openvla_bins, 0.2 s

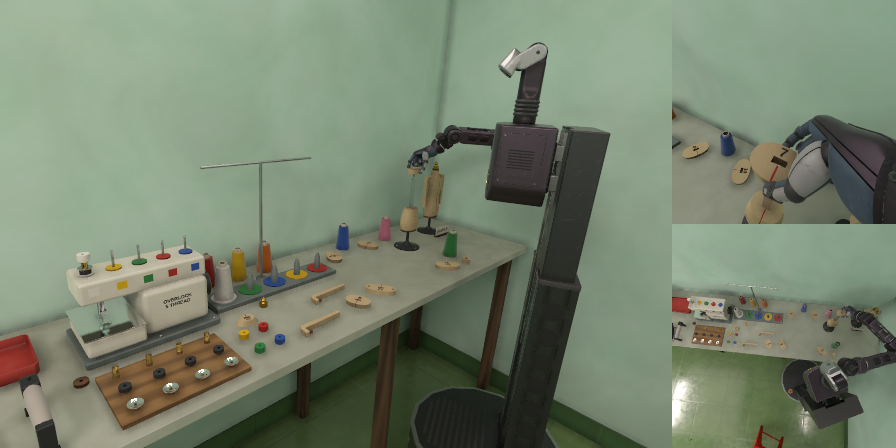R 322 -221 1705, -38 92 -7, -72 -24 65, 28, tips 12 12 105, 14 67 105, 5 38 53, -9 36 47, -18 36 42. Base. Camera 625, 5 -95 -30

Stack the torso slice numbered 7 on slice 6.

127 137 131 128 129 127 42 128 128 128 127 127 127 128 128 128 128 128 128 128 128 128 128 128 128
